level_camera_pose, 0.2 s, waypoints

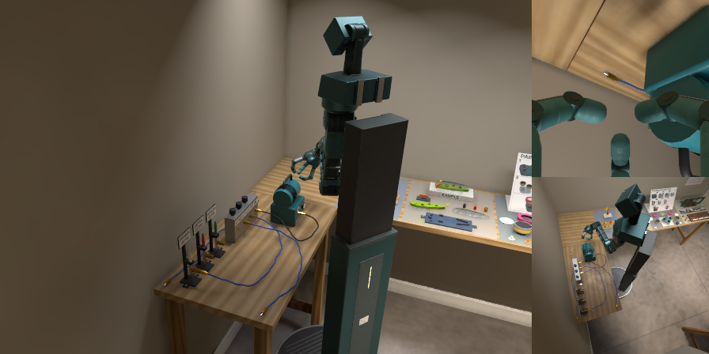R 162 920 1965, -63 78 1, -23 -17 -96, 30, tips 0 -23 137, 20 12 137, -21 12 137. Base. Camera 1930, 0 43 90, 100 -1 0
R541730741437578501477483404030t500500500i500500500m500500500 B500500500

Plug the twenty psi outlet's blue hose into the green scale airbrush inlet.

R538719741421560514473486405030t500499500i500501500m499500500
